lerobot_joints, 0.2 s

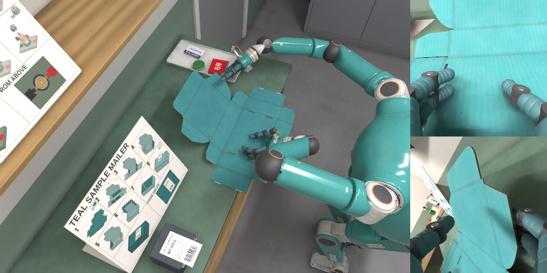R joints 94 64 -44 76 -53 40 -87, 731 -119 125, 48 84 -26, 42 -48 -77, 61, tips 0 -40 145, 12 38 146, -12 40 147. L joints 137 43 -111 134 -150 101 36, 536 60 19, 92 6 -38, 1 -99 -12, 59, tips 0 38 145, 12 -38 146, -12 -39 146. Torso joints 302. Base. Camera 338 827 1199, 26 -51 -82, -91 -41 -4
{"right_j1.pos": 94.1, "right_j2.pos": 64.1, "right_j3.pos": -44.3, "right_j4.pos": 76.0, "right_j5.pos": -53.1, "right_j6.pos": 39.9, "right_j7.pos": -86.9, "right_grip.pos": 49, "right_thumb_x.pos": 0.0, "right_thumb_y.pos": -39.6, "right_thumb_z.pos": 145.4, "right_index_x.pos": 11.5, "right_index_y.pos": 38.3, "right_index_z.pos": 146.4, "right_middle_x.pos": -11.5, "right_middle_y.pos": 39.5, "right_middle_z.pos": 146.7, "left_j1.pos": 137.1, "left_j2.pos": 43.0, "left_j3.pos": -111.4, "left_j4.pos": 133.9, "left_j5.pos": -150.3, "left_j6.pos": 100.9, "left_j7.pos": 35.5, "left_grip.pos": 47, "left_thumb_x.pos": 0.0, "left_thumb_y.pos": 38.0, "left_thumb_z.pos": 145.1, "left_index_x.pos": 11.5, "left_index_y.pos": -37.8, "left_index_z.pos": 146.4, "left_middle_x.pos": -11.5, "left_middle_y.pos": -38.9, "left_middle_z.pos": 146.1, "t1.pos": 301.5, "forward.pos": 0.0, "left.pos": 0.0, "turn_left.pos": 0.0}

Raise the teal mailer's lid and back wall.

{"right_j1.pos": 88.1, "right_j2.pos": 64.2, "right_j3.pos": -34.4, "right_j4.pos": 78.6, "right_j5.pos": -45.7, "right_j6.pos": 46.6, "right_j7.pos": -106.3, "right_grip.pos": 47, "right_thumb_x.pos": 0.0, "right_thumb_y.pos": -39.8, "right_thumb_z.pos": 145.1, "right_index_x.pos": 11.5, "right_index_y.pos": 37.8, "right_index_z.pos": 146.3, "right_middle_x.pos": -11.5, "right_middle_y.pos": 35.3, "right_middle_z.pos": 146.5, "left_j1.pos": 136.1, "left_j2.pos": 43.1, "left_j3.pos": -112.1, "left_j4.pos": 133.2, "left_j5.pos": -150.5, "left_j6.pos": 99.3, "left_j7.pos": 35.6, "left_grip.pos": 50, "left_thumb_x.pos": 0.0, "left_thumb_y.pos": 42.2, "left_thumb_z.pos": 145.4, "left_index_x.pos": 11.5, "left_index_y.pos": -38.1, "left_index_z.pos": 146.4, "left_middle_x.pos": -11.5, "left_middle_y.pos": -35.5, "left_middle_z.pos": 147.6, "t1.pos": 302.2, "forward.pos": -0.1, "left.pos": 0.1, "turn_left.pos": 0.0}
